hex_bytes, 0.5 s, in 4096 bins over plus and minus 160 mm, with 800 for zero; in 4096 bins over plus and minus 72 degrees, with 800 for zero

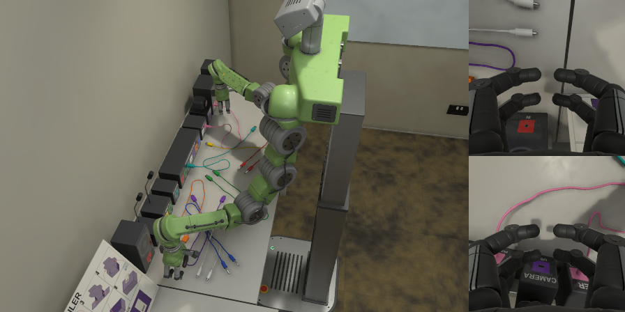R -100 1316 1696, 9 100 1, 4 1 -100, 15, tips 19 -15 130, 18 15 130, -18 15 131, -18 -15 130. L -255 1325 785, 0 100 0, -23 0 -97, 14, tips 18 15 131, 18 -15 130, -18 -15 131, -18 15 131. Base. Camera 2249, -3 70 72, 100 4 0

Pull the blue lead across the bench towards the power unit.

6F7D6C7DF85584055EE22800800800800800800800800800800800800800800800800800800E24800800800800800800800800800800800800800800800
